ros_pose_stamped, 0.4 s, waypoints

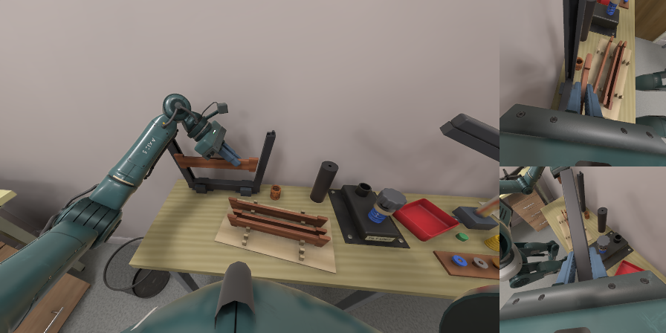R 238 -468 334, 43 66 -62, 84 -55 0, 25. L 509 13 179, -9 -67 -74, -99 14 -1, 9. Base. Head -3 41. Camera 114 -5 495, 76 -4 -65, -6 -100 0
right_pose: {position: {x: 0.2381, y: -0.4677, z: 0.3345}, orientation: {x: -0.791, y: -0.428, z: -0.385, w: 0.207}}
right_gripper: {position: 0.0253}
left_pose: {position: {x: 0.5092, y: 0.0130, z: 0.1794}, orientation: {x: 0.611, y: -0.704, z: 0.240, w: 0.270}}
left_gripper: {position: 0.0087}
base: {forward: 0.0000, left: 0.0000, turn_left: 0.000}
head: {pan: -0.059, tilt: 0.713}

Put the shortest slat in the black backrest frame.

right_pose: {position: {x: 0.2383, y: -0.4678, z: 0.3347}, orientation: {x: -0.791, y: -0.428, z: -0.385, w: 0.207}}
right_gripper: {position: 0.0013}
left_pose: {position: {x: 0.5259, y: 0.0096, z: 0.1771}, orientation: {x: 0.612, y: -0.704, z: 0.240, w: 0.270}}
left_gripper: {position: 0.0004}
base: {forward: -0.0001, left: -0.0001, turn_left: 0.000}
